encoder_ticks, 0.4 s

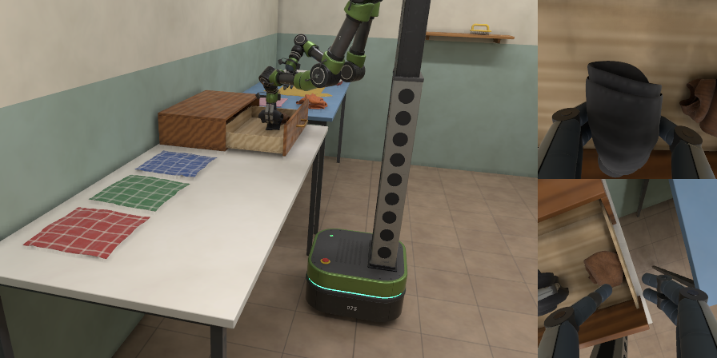R joints 29 3 111 44 -111 89, 473 -349 207, 17 -4 -98, -24 -97 0, 41, tips 0 -29 145, 12 28 146, -12 28 146. L joints -32 20 68 37 -70 111, 502 -117 76, 1 1 -100, -7 -100 -1, 26, tips 0 22 146, 12 -22 146, -12 -22 146. Torso joints 751. Base. Camera 0 2062 642, 21 -91 -37, -97 -24 3
2378,2082,3316,2553,791,3056,41,0,-29,145,12,28,146,-12,28,146,1681,2270,2823,2464,1249,3307,26,0,22,146,12,-22,146,-12,-22,146,751,0,0,2048

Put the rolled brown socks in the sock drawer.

2378,2082,3316,2553,791,3056,40,0,-30,145,12,28,146,-12,28,146,1653,2309,2726,2472,1314,3292,25,0,21,145,12,-22,146,-12,-21,146,751,0,0,2048
